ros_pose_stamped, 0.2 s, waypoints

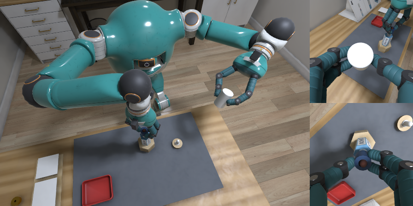R 520 -152 988, 1 0 -100, 65 76 0, 17, tips 0 -17 145, 12 17 146, -12 16 146. L 551 102 1096, 35 -79 -51, -92 -40 0, 25, tips 0 21 145, 12 -21 146, -12 -21 146. Base. Camera 744 -187 1496, -52 18 -84, 35 94 -1
right_pose: {position: {x: 0.5202, y: -0.1517, z: 0.9876}, orientation: {x: 0.347, y: 0.938, z: 0.001, w: 0.004}}
right_gripper: {position: 0.0167}
right_thumb: {thumb_x: 0.0000, thumb_y: -0.0170, thumb_z: 0.1449}
right_index: {index_x: 0.0115, index_y: 0.0173, index_z: 0.1463}
right_middle: {middle_x: -0.0115, middle_y: 0.0164, middle_z: 0.1461}
left_pose: {position: {x: 0.5511, y: 0.1022, z: 1.0961}, orientation: {x: 0.727, y: -0.476, z: 0.415, w: 0.270}}
left_gripper: {position: 0.0248}
left_thumb: {thumb_x: 0.0000, thumb_y: 0.0213, thumb_z: 0.1445}
left_index: {index_x: 0.0115, index_y: -0.0206, index_z: 0.1464}
left_middle: {middle_x: -0.0115, middle_y: -0.0207, middle_z: 0.1464}
base: {forward: 0.0000, left: 0.0000, turn_left: 0.000}

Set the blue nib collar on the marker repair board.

right_pose: {position: {x: 0.5202, y: -0.1517, z: 0.9885}, orientation: {x: 0.352, y: 0.936, z: 0.002, w: 0.000}}
right_gripper: {position: 0.0019}
right_thumb: {thumb_x: 0.0000, thumb_y: -0.0089, thumb_z: 0.1418}
right_index: {index_x: 0.0115, index_y: 0.0092, index_z: 0.1434}
right_middle: {middle_x: -0.0115, middle_y: 0.0102, middle_z: 0.1440}
left_pose: {position: {x: 0.5512, y: 0.1018, z: 1.0955}, orientation: {x: 0.727, y: -0.476, z: 0.415, w: 0.270}}
left_gripper: {position: 0.0100}
left_thumb: {thumb_x: 0.0000, thumb_y: -0.0019, thumb_z: 0.1345}
left_index: {index_x: 0.0115, index_y: 0.0011, index_z: 0.1376}
left_middle: {middle_x: -0.0115, middle_y: -0.0016, middle_z: 0.1392}
base: {forward: -0.0008, left: 0.0002, turn_left: 0.000}
